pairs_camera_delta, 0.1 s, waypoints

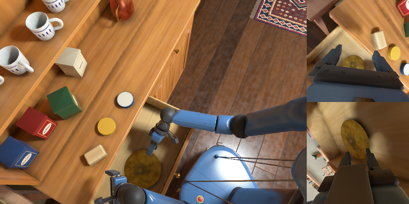R -7 243 1141, -33 81 48, 42 -33 85, 48. L -176 338 907, -51 13 85, -7 -99 11, 94. Camera 1950, -4 -36 -93

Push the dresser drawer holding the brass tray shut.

R: position x=+26 y=-20 z=-63 rotation rx=+0.4 ry=+1.0 rz=+1.6 grip=-37 | L: position x=+0 y=+0 z=+0 rotation rx=-0.2 ry=+0.6 rz=+0.1
